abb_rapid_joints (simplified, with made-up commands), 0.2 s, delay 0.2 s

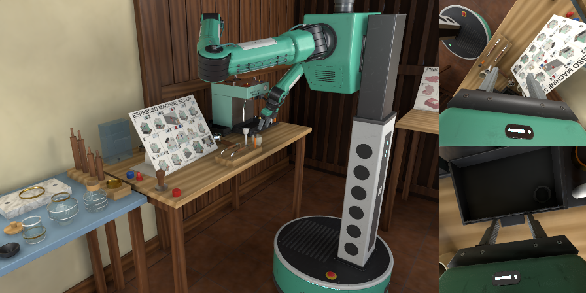R joints 71 33 -116 110 -146 64 -81, 505 -128 42, 38 1 -93, 0 -100 -1, 61. L joints 70 70 -53 123 -86 109 -8, 454 360 404, 1 0 -100, 86 51 1, 61. Torso joints 714. Base. Camera -504 1463 628, 60 -72 -35, -77 -64 -2
T_ROB_R: MoveAbsJ [70.7,33.5,-116.0,109.8,-145.8,64.0,-81.2], v10, fine, tool0;
T_ROB_R: g_MoveTo 61.5;
T_ROB_L: MoveAbsJ [69.9,70.1,-52.8,123.3,-86.1,108.7,-7.8], v10, fine, tool0;
T_ROB_L: g_MoveTo 61.5;
Set_torso [714.0];
Set_base [0.0,0.0,0.0];

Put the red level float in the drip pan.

T_ROB_R: MoveAbsJ [73.1,35.3,-115.2,115.7,-144.3,67.8,-80.5], v150, fine, tool0;
Set_base [0.0,-0.1,0.0];
